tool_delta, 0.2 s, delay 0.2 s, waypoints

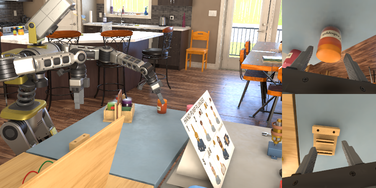R -258 432 1298, 1 100 0, 7 0 100, 58. L 133 550 1759, 45 89 5, -12 0 99, 72. Base. Camera 629, 1 28 96, 100 -2 0

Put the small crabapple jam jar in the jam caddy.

R500500500 L500500500500500500492 B500500500
